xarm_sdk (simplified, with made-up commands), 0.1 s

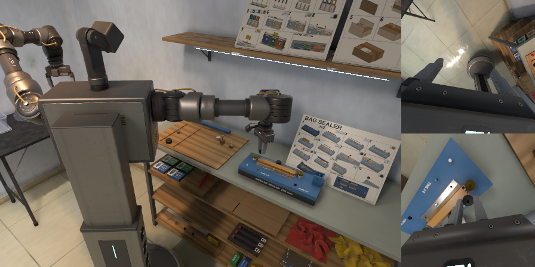R 242 -673 119, 0 0 -100, 95 31 0, 24. L 534 380 358, 0 0 -100, 0 -100 0, 110. Base. Camera -819 -331 864, 86 -2 -52, -3 -100 -1
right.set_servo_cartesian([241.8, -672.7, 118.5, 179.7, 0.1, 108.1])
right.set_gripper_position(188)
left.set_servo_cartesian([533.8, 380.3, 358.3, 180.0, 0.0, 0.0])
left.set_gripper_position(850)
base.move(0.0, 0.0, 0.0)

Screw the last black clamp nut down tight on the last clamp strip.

right.set_servo_cartesian([214.8, -685.0, 115.3, 179.7, 0.1, 117.6])
right.set_gripper_position(142)
left.set_servo_cartesian([534.0, 380.6, 358.3, 180.0, 0.0, 0.0])
